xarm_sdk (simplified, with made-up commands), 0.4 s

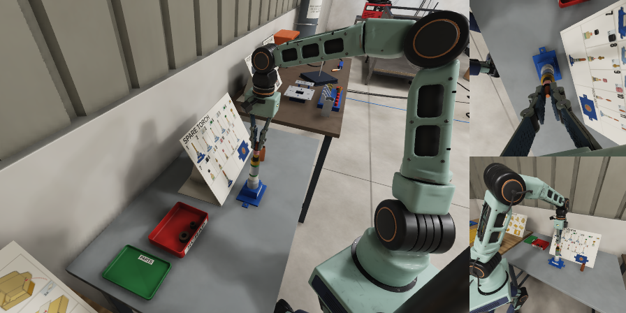R 490 84 247, 0 0 -100, 80 61 0, 11. Base. Camera -54 491 721, 68 -40 -62, -49 -87 3
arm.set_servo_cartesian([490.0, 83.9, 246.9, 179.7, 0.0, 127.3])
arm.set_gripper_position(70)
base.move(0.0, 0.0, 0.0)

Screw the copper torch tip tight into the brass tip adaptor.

arm.set_servo_cartesian([490.0, 83.8, 246.1, 179.7, -0.1, 72.6])
arm.set_gripper_position(1)
base.move(0.1, 0.1, 0.0)
